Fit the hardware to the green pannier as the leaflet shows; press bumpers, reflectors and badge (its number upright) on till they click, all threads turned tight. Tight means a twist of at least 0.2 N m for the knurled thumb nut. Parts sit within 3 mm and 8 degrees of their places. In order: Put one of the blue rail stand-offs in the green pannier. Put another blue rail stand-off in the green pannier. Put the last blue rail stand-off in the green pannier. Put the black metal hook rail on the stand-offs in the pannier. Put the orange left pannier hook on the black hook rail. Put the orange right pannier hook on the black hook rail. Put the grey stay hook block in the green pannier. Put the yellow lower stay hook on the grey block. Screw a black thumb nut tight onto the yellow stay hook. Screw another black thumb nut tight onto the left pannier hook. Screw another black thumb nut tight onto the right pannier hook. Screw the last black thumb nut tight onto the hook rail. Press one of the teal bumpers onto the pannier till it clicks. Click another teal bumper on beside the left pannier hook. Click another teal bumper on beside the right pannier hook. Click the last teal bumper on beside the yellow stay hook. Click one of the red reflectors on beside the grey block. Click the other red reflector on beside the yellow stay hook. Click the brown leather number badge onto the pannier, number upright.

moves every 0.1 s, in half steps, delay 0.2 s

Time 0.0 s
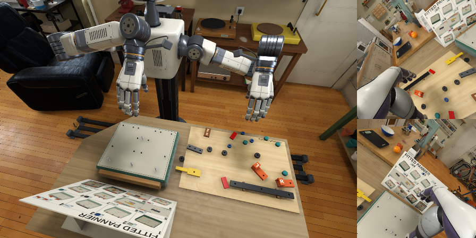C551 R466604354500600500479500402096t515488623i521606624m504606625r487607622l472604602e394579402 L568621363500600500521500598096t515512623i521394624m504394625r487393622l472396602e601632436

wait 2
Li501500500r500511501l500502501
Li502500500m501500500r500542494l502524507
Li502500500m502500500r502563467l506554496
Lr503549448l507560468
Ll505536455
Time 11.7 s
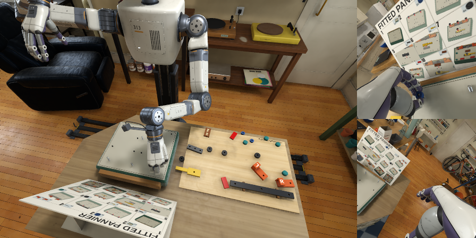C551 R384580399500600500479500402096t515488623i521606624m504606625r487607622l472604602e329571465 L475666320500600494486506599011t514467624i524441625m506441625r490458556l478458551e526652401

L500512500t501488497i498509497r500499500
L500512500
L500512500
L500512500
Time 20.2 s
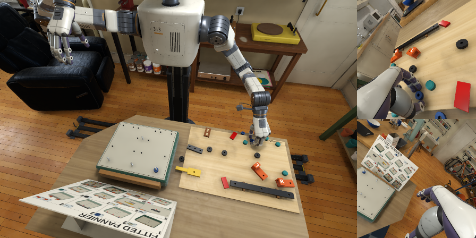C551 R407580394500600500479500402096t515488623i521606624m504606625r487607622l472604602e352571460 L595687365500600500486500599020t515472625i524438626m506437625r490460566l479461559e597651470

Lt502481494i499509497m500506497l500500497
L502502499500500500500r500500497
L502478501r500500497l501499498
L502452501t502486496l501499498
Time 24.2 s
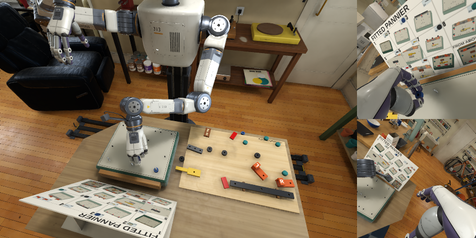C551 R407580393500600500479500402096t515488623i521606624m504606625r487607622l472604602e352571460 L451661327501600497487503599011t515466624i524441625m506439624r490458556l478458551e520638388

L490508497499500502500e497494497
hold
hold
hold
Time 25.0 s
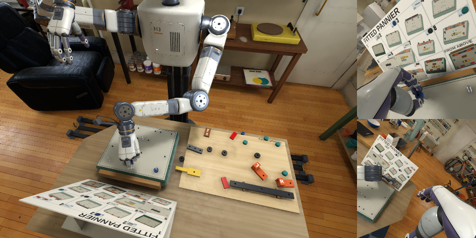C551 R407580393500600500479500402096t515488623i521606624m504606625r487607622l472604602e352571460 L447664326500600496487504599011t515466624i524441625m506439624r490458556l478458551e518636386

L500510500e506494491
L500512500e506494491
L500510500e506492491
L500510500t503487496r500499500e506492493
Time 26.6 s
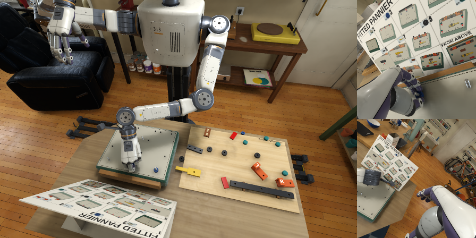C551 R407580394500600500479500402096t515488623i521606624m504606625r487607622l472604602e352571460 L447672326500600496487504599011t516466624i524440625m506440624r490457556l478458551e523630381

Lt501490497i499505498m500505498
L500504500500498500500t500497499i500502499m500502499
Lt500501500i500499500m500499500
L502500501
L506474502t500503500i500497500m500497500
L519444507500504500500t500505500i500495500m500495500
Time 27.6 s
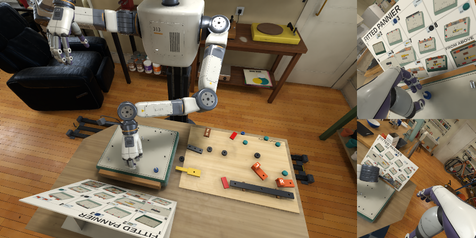C551 R407580393500600500479500402096t515488623i521606624m504606625r487607622l472604602e352571460 L454662328500600496494504600028t516474624i524432625m506431625r490457558l478458553e536630378

L630500548502556499500r500500503l500500502e680496524
L628500548502556499500r500500502l500500502
L628500548503556497500t500500501
L630500548503556497500
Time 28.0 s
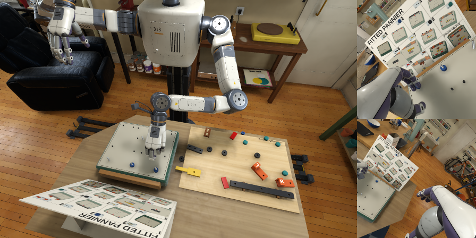C551 R407580393500600500479500402096t515488623i521606624m504606625r487607622l472604602e352571460 L479660337500600496530504595032t515477624i524429625m507429625r490459564l478460557e570630382

L630502548502556499500r500501501
L630500548502556501500l501501501
L630500548504556499500
L630500548504556499500
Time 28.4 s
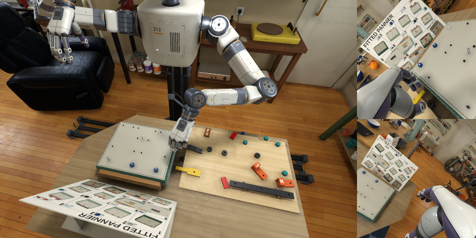C551 R407580393500600500479500402096t515488623i521606624m504606625r487607622l472604602e352571460 L504660347501600497563502578032t515477625i524429625m507429626r490460565l478460559e601620396

L630500546502556501500
L630500546502556501500
L631500545502554501500
L631498545502554501500
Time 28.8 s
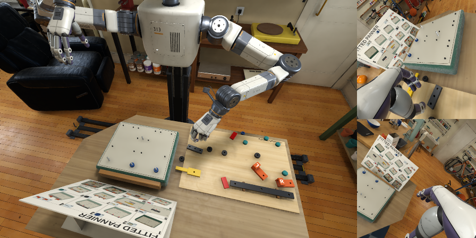C551 R407580393500600500479500402096t515488623i521606624m504606625r487607622l472604602e352571460 L530660357501600498587500549032t515477625i524429625m507429626r490460566l479461560e621602415

L629500544502554501500
L630502546502556501500
L627510545502556501500
L627524545502556499500
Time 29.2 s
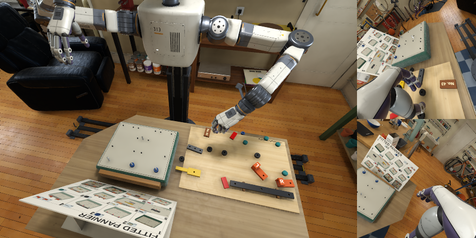C551 R407580394500600500479500402096t515488623i521606624m504606625r487607622l472604602e352571460 L555660366501600498599500514032t515477625i524429625m507429626r490460566l479461560e627587429

L617550541502556499500
L604572536502554499500
L578578527502542501500
L551568518502528501500
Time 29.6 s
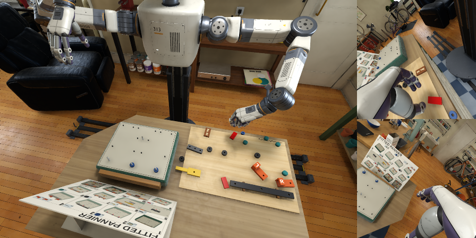C551 R407580394500600500479500402096t515488623i521606624m504606625r487607622l472604602e352571460 L578666375500600499597499476032t515477625i524429625m507429626r490460566l479461560e628583433

L527544509502514499500
L509518504
hold
hold
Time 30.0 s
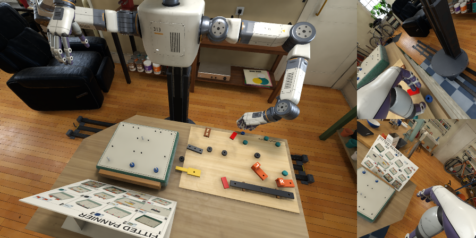C551 R407580393500600500479500402096t515488623i521606624m504606625r487607622l472604602e352571460 L587677378500600500592500460032t515477625i524429625m507429626r490460566l479461560e627587430

hold
L500518500
L500536500
L498550501
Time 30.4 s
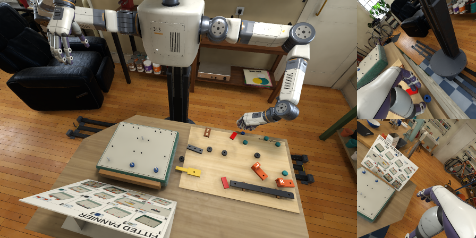C551 R407580394500600500479500402096t515488623i521606624m504606625r487607622l472604602e352571460 L587677378500600500592500460032t515477625i524429625m507429626r490460566l479461560e627587430

L499552502t500498500m500501500
L498544501t500494499i499501500m500503499l500499499
L500530500t500494500i500503501m500505500l500499500
L500516500t500495500i500511501m500511500
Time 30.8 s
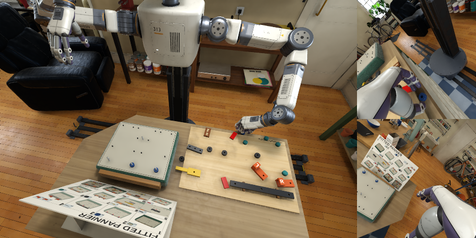C551 R407580393500600500479500402096t515488623i521606624m504606625r487607622l472604602e352571460 L587687378500600500592500460031t515475625i524429625m506430625r490460566l479461560e626592427

Lt500496500i500511500m500505500
Lt500495500i500508499m500506500
Lt500496500i499507499
Lt499500500i499504499m500501500
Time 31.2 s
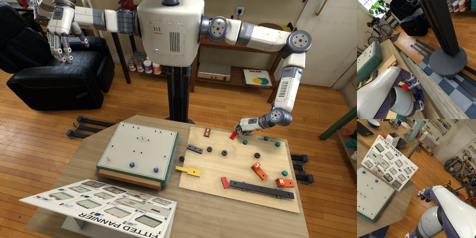C551 R407580394500600500479500402096t515488623i521606624m504606625r487607622l472604602e352571460 L586689378500600500592500460018t515470625i524435627m507439625r490460566l479460560e626593427

L504504499t500495498i499506498m500503498r500500499l500500499
L504480499t501489496i499508497m499505497r500500497l500500497
L504452499t502486495i499508497m499507497
L501436498r500500497l501499497
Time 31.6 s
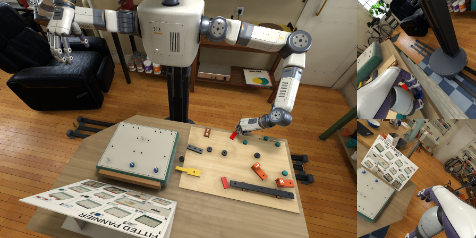C551 R407580394500600500479500402096t515488623i521606624m504606625r487607622l472604602e352571460 L587689379500600500592500460013t515468624i524440625m507440625r490460565l479460559e626593427

L498442499t501487496i498507498r500500497
L498466501l501499498
L500486500m500507497r500500497l500500498
hold
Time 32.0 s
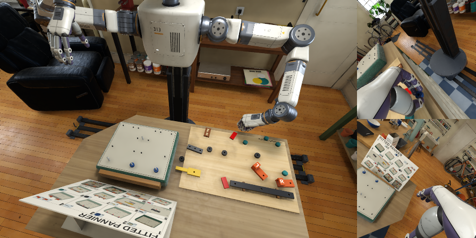C551 R407580394500600500479500402096t515488623i521606624m504606625r487607622l472604602e352571460 L587678378500600500592499460010t516466624i524440625m506441625r490460561l479459555e627587430

Lr500499497l500500498
hold
L490490497500498500500t500487496r500499498l500499498
L471470492499494502500
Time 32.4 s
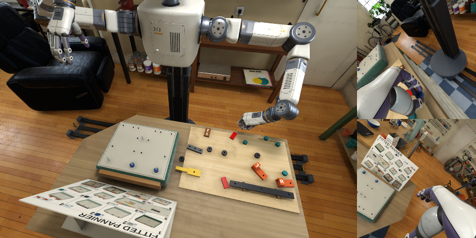C551 R407580393500600500479500402096t515488623i521606624m504606625r487607622l472604602e352571460 L587677378500600500592500460010t516466624i523440625m506441625r490460558l478459553e627587430

L448450484499488502500
L427438479500484500500r500498499
L411436475500480500500
L402444472499480502500
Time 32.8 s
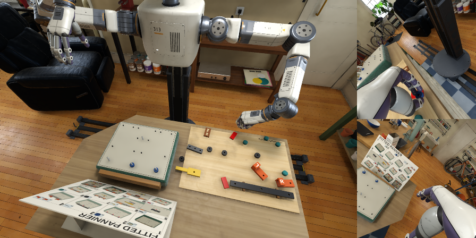C551 R407580393500600500479500402096t515488623i521606624m504606625r487607622l472604602e352571460 L582672377500600500593500463010t516466624i523440625m506441625r490459557l478458551e627586431

L396458471499480502500
L390476469499480502500
L386488468499480502500e481550447
L384494468501480502500
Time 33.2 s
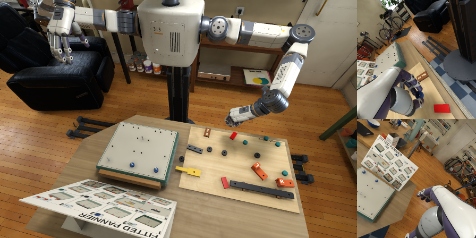C551 R407580394500600500479500402096t515488623i521606624m504606625r487607622l472604602e352571460 L561660371500600499597500478011t516466624i524440625m506441625r490457556l478458551e626591426

L385496466499480502500
L384500468499478502500
L384500468499478502500
L384500470499478502500
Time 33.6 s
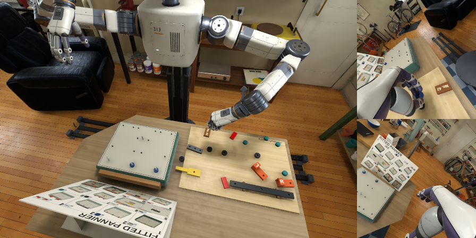C551 R407580393500600500479500402096t515488623i521606624m504606625r487607622l472604602e352571460 L538659364499600500600501491011t516466624i524440625m506441625r490457556l478458551e619602413

L386500468499480502500
L384500468499480502500
L386500468499480502500
L386500470499480502500e420532434
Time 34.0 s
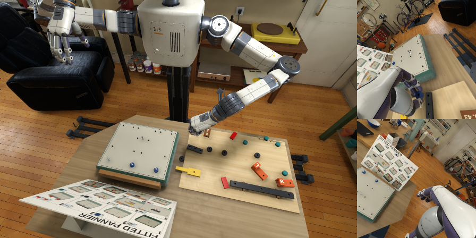C551 R407580393500600500479500402096t515488623i521606624m504606625r487607622l472604602e352571460 L515659358498600500600502506011t516466624i524440625m506441625r490457556l478458551e607613399

L386500468499478502500t499487495m500506497e415526437
L384500468499478502500
L386500468499480502500
L386500468499480502500
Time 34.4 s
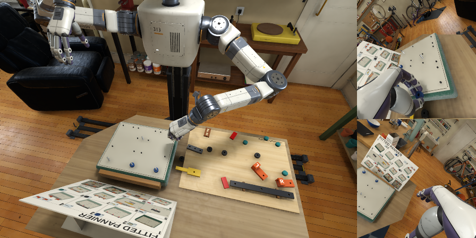C551 R407580393500600500479500402096t515488623i521606624m504606625r487607622l472604602e352571460 L495659352497600500598503518011t515466624i524440625m506441625r490457556l478458551e595617389

L386502468499480502500
L384502468499478502500
L386502468499478502500
L388500469499480502500
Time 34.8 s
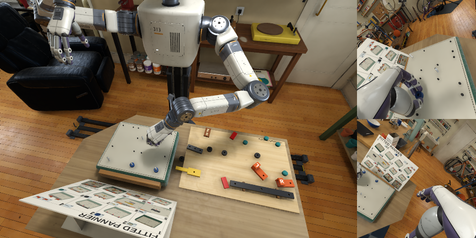C551 R407580393500600500479500402096t515488623i521606624m504606625r487607622l472604602e352571460 L472659346496600500595504531011t514466623i524440625m506441625r490457556l478458551e575622379

L387500466500480500500
L387502466500480500500
L386502468498480501500e382486494
L386504468498478501500e380480502
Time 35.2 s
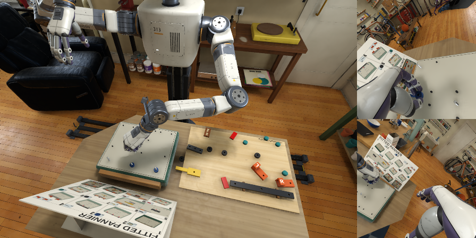C551 R407580393500600500479500402096t515488623i521606624m504606625r487607622l472604602e352571460 L447659339496600500589504546011t514466623i524440625m506441625r490457556l478458551e546623373

L400508470499482502500
L423518478499488502500
L454518486500492500500
L482512491
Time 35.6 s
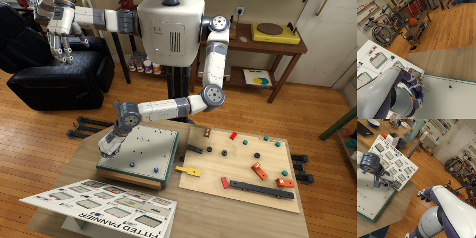C551 R407580394500600500479500402096t515488623i521606624m504606625r487607622l472604602e352571460 L425660333495600500582505557011t514466623i524440625m506441625r490457556l478458551e524619375

Lt501487496i499508497m500507497
L502502499
hold
hold
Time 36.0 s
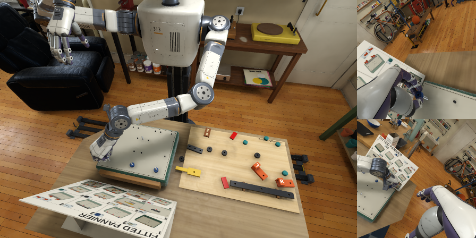C551 R407580393500600500479500402096t515488623i521606624m504606625r487607622l472604602e352571460 L421662332495600499581504559011t514466623i524441625m506441625r490457556l478458551e521619376

hold
L498502499
L496504501e497492497
L496508501502500499500e495488497
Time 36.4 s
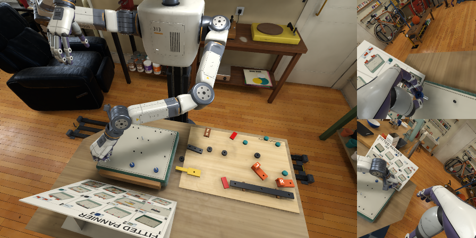C551 R407580393500600500479500402096t515488623i521606624m504606625r487607622l472604602e352571460 L421662332495600499581505559011t514466623i524441625m506441625r490457556l478458551e521619376

L498508499e497486495
L501512498e499490496
L501512498e501492496
L500512500e501494496
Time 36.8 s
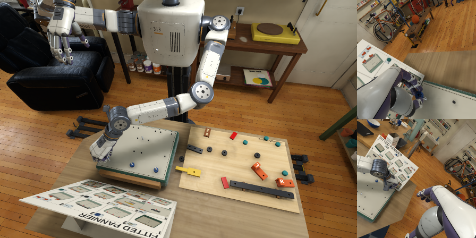C551 R407580393500600500479500402096t515488623i521606624m504606625r487607622l472604602e352571460 L421664332495600500581503559011t514466623i524441625m506441625r490457556l478458551e520617375

L500512500e501492496
L500512500t502487496i498507498e501492496
L500512500e501492498
L500510500e501492498
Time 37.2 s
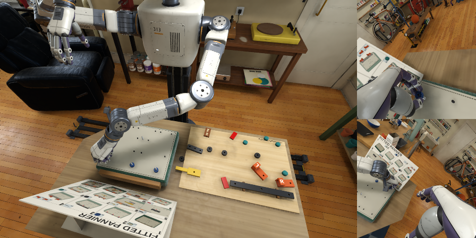C551 R407580393500600500479500402096t515488623i521606624m504606625r487607622l472604602e352571460 L421666332496600500581503559011t514466623i524441625m506441625r490457556l478458551e520616374

L500510500e501492498
L500512500e501490496
L500512500e499494498
L500512500e499494498
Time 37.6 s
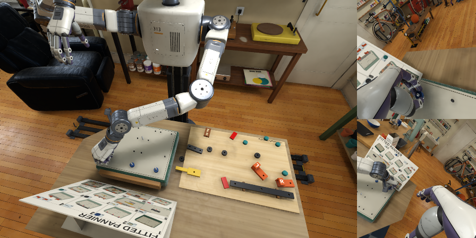C551 R407580393500600500479500402096t515488623i521606624m504606625r487607622l472604602e352571460 L421668332495600500581503559011t515467624i524440625m506441625r490457556l478458551e520614374

L500512500e499492498
L500512500
L500510500
L499510502
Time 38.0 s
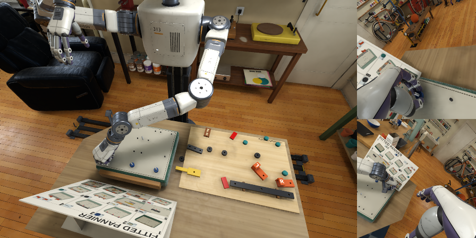C551 R407580393500600500479500402096t515488623i521606624m504606625r487607622l472604602e352571460 L421671332496600500581503559011t515467624i524440625m506441625r490457556l478458551e520613373

L500506500
hold
hold
Lt501490497i499506498m500505498
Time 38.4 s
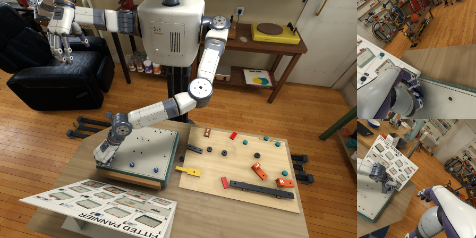C551 R407580394500600500479500402096t515488623i521606624m504606625r487607622l472604602e352571460 L421672332495600500581503559011t515467624i524440625m506441625r490457556l478458551e520613373

Lt500497499i500502499m500502499
Lt500501500i500499500m500499500
L500498500
L504474499t500503500i500497500m500497500
L515448498t500505500i500496500m500496500
L548438492500496500500t500511500i500489500m500488500r500500503l500501501
